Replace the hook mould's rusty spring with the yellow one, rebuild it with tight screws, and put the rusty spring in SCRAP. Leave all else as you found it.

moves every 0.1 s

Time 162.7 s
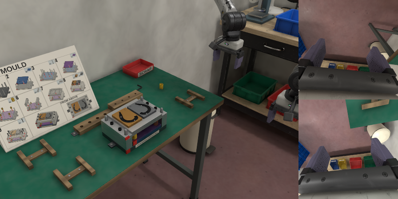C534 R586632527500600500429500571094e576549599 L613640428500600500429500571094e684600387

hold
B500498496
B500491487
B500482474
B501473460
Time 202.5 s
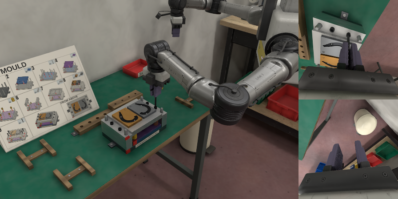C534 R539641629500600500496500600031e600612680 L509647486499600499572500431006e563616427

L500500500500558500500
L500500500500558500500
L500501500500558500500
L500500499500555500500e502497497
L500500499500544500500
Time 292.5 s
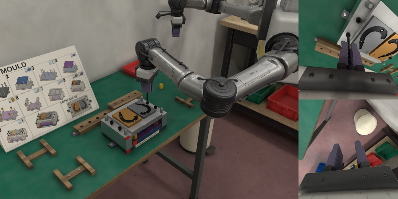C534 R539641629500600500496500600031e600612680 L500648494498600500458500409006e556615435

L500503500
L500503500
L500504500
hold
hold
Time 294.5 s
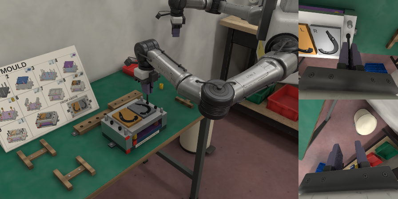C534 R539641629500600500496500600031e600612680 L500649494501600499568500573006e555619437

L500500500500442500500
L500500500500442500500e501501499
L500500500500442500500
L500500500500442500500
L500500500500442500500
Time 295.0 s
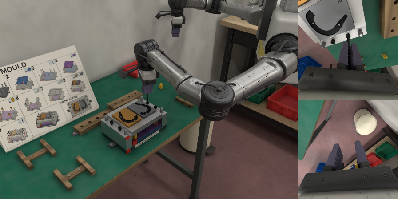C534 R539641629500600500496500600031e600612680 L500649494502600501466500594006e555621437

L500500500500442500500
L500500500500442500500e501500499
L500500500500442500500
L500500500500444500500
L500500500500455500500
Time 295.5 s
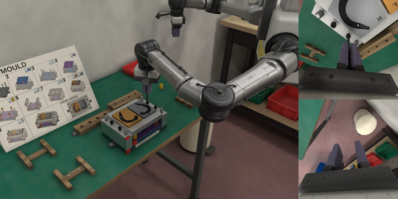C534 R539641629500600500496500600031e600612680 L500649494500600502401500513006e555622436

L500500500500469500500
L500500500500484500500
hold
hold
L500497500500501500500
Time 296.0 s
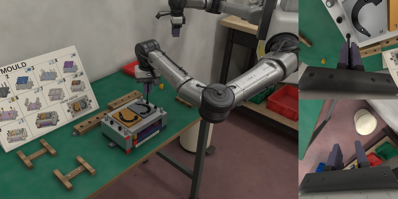C534 R539641629500600500496500600031e600612680 L500649494500600502401500484006e555623437

L500494500500504500500
L500493500500515500500
L500497500501529500500
L500499500501543500500e500496499
L500500499500553500500
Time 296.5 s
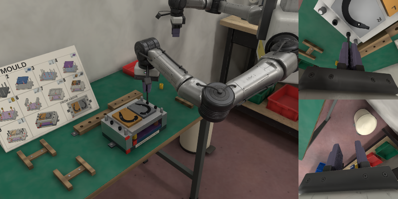C534 R539641629500600500496500600031e600612680 L500647495501600503403500526006e555621436

L500500499500557500500
L500500500500558500500
L500500501500558500500e499494500
L500500500500558500500
L500500499500558501500
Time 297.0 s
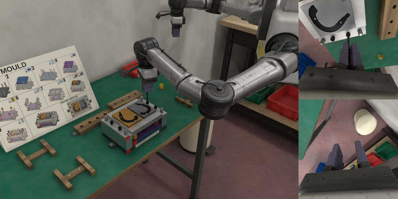C534 R539641629500600500496500600031e600612680 L500647494502600501478500598006e555619437

L500500500500558500500
L500500500500557500500
L499499500500558500500
L499500500500558500500
L500500500500558500500e500495499
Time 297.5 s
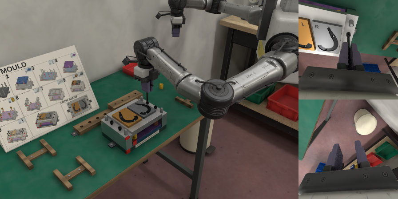C534 R539641629500600500496500600031e600612680 L500647494502600499577499564006e554619437

L500500500500558500500
L500500500500558500500
L500500500500558500500
L500500500500558500500
L500500500500558500500e502497497
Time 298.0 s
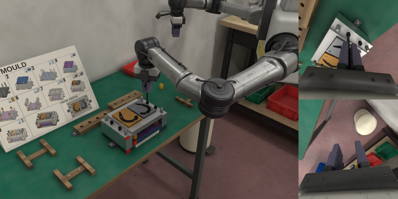C534 R539641629500600500496500600031e600612680 L500647494500600498592499460006e555618437

L500500500500558500500
L500499500500558501500
L500500500500558500500
L500500500500558500500
L500500501501555500500e501497498
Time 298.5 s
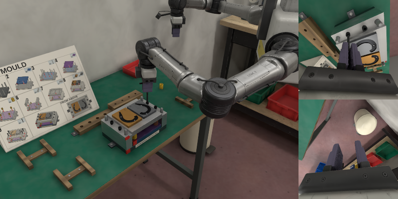C534 R539641629500600500496500600031e600612681 L500647494498600499506499400006e555617435

L500500500500544500500
L500500499500530500500
L500501500500516500500
L500501500500505500500
L500502500
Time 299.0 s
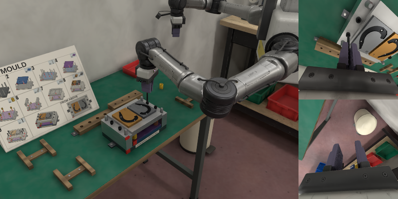C534 R539641629500600500496500600031e600612680 L500648494498600501458500409006e556616435

L500503500
L500504500
L500504500
L500503500
hold
hold
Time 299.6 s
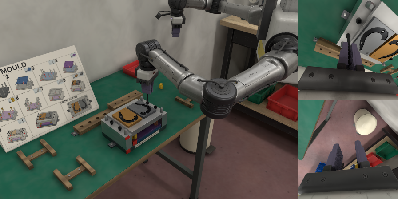C534 R539641629500600500496500600031e600612680 L500649494498600501458500409006e556617435

L499500500500486500500
L499500500500471500500
L499500500500457500500
L500500500500447501500e499499501
L500500500500443501500
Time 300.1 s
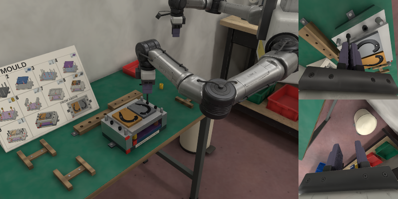C534 R539641629500600500496500600031e600612680 L500649494498600500518500402006e556617435

L499500499500442500500
L499500500500442500500
L500500500499442500500e499499501
L500500500499442500500
L500500499500442500500
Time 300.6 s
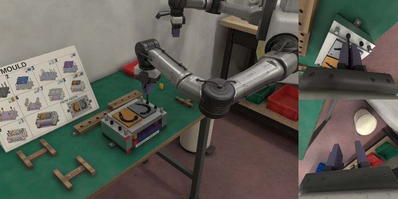C534 R539641629500600500496500600031e600612680 L500649494500600498596499471006e555618436

L500500499500442500500
L500500500500442500500
L500500500500441500500
L500500500500441500500e500499500
L500500500500442500500
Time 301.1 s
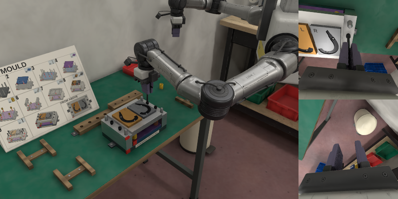C534 R539641629500600500496500600031e600612680 L500649494502600499568500573006e555619437

L500500500500442500500
L500500500500442500500
L500500500500442500500
L500500500500442500500
L500500500500442500500
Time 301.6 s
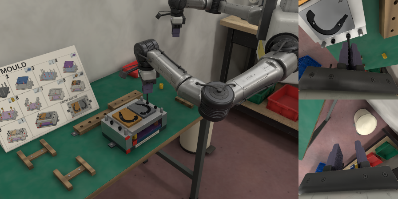C534 R539641629500600500496500600031e600612680 L500649494502600501465500594006e555621437

L500500500500442500500e501501499
L500500500500442500500
L500500500500442500500
L499500500500444500500
L499500500500456500500e501501499
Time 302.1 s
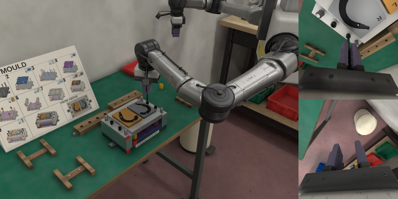C534 R539641629500600500496500600031e600612680 L500649494500600502401500513006e555623437

L500500500500469500500
L500500500500484500500
hold
hold
L500497500500501500500
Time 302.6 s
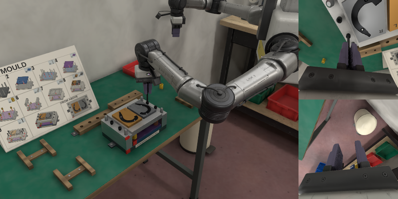C534 R539641629500600500496500600031e600612680 L500649494500600502401500484006e556623436

L500494500500504500500
L500494500500515500500
L500497500500528500500
L500499500500542500500
L500500500500553500500e499495500
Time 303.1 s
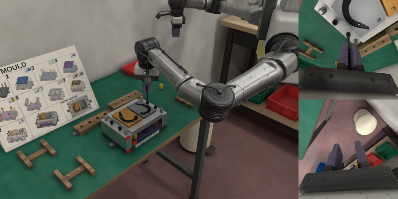C534 R539641629500600500496500600031e600612680 L500647494501600502403500525006e555622437

L500500500500558500500
L500499500500558500500
L500500500500558500500
L500500500500558500500
L500500500500558500500e499494500
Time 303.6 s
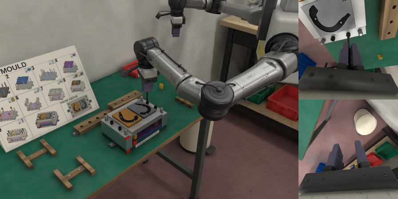C534 R539641629500600500496500600031e600612680 L500647494502600501478500598006e555620437

L500500500500558500500
L500500499500558500500
L500500499500558500500
L500500500500558500500
L500500500500558500500
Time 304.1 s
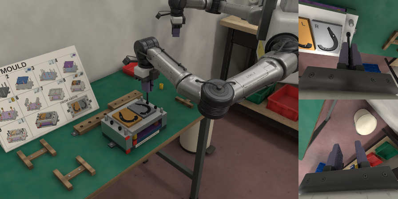C534 R539641629500600500496500600031e600612680 L500647494502600499577500563006e554619437

L499500500500558500500
L499500500500558500500e501495498
L500500500500558500500
L500499500500558500500
L500500500500558500500
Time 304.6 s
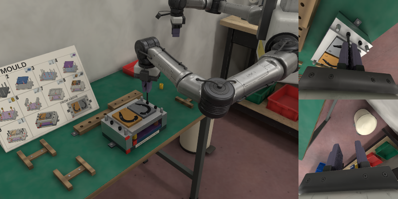C534 R539641629500600500496500600031e600612680 L500647494500600498592499460006e555617436

L500500500500558500500
L500500500500558500500e502497497
L500500500500558500500
L500499501500558500500
L500500501500556500500
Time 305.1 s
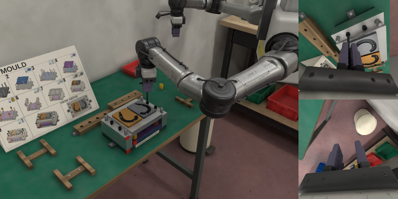C534 R539641629500600500496500600031e600612680 L500647494498600499506499400006e555617436

L500500500501544500500
L500500500501530500500
L500501500500516500500
L500502500
L500502500
